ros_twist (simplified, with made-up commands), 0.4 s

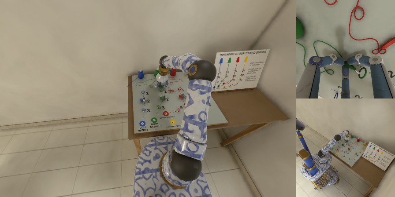R 637 -33 795, 12 1 -99, -99 -4 -12, 10, tips 0 -12 131, 12 6 132, -12 6 132. Base. Head -7 51. Camera 15 142 1430, 62 -7 -78, -11 -99 0

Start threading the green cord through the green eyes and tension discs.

twist: {linear: {x: 0.000, y: 0.000, z: 0.000}, angular: {x: 0.00, y: 0.00, z: 0.00}}
gripper: {position: 0.008}
thumb: {thumb_x: 0.000, thumb_y: 0.000, thumb_z: 0.000}
index: {index_x: 0.000, index_y: 0.000, index_z: 0.000}
middle: {middle_x: 0.000, middle_y: 0.000, middle_z: 0.000}
cmd_vel: {linear: {x: 0.000, y: 0.000}, angular: {z: 0.000}}
head: {pan: 0.00, tilt: 0.00}
